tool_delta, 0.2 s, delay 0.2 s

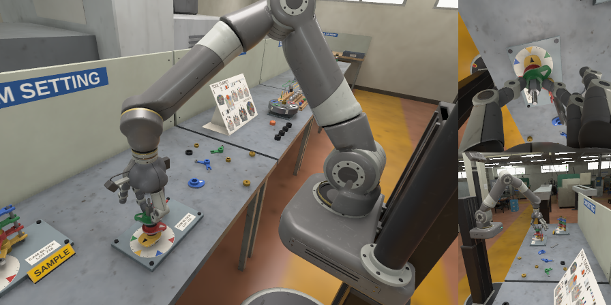R -178 502 516, -2 100 2, -73 -3 69, 30, tips 0 -28 175, 30 95 177, 0 25 177, -30 94 176. Base. Camera 1482, 4 50 87, 100 -9 0

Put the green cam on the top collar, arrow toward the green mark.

R500499504500500500507t500496500i500500500m500504500r500501500
